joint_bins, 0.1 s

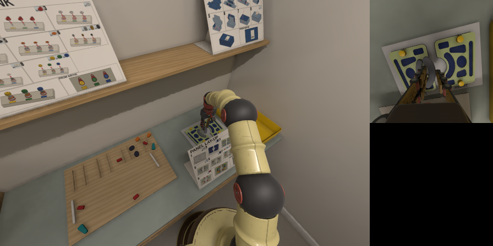R joints -14 39 25 64 0 53 -19, 722 178 81, -2 0 -100, 55 -84 -1, 26. Torso joints 258. Base. Camera 56 209 904, 63 12 -77, 19 -98 0

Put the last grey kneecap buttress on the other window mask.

133 134 126 123 130 129 118 32 128 128 128 128
